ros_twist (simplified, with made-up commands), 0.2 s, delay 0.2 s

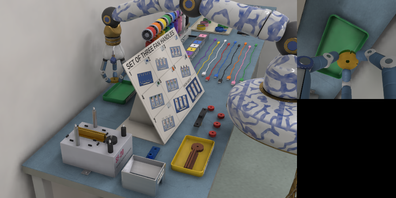R 703 -42 84, 0 -1 -100, 100 -5 0, 34, tips 0 -24 146, 24 14 145, -21 12 146. Base. Camera 71 1105 714, 34 -80 -49, -92 -39 0

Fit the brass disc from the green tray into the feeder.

twist: {linear: {x: 0.001, y: 0.008, z: 0.211}, angular: {x: 0.00, y: -0.01, z: -0.22}}
gripper: {position: 0.020}
thumb: {thumb_x: 0.000, thumb_y: 0.000, thumb_z: 0.000}
index: {index_x: 0.000, index_y: 0.000, index_z: 0.000}
middle: {middle_x: 0.000, middle_y: 0.000, middle_z: 0.000}
cmd_vel: {linear: {x: 0.000, y: 0.000}, angular: {z: 0.00}}
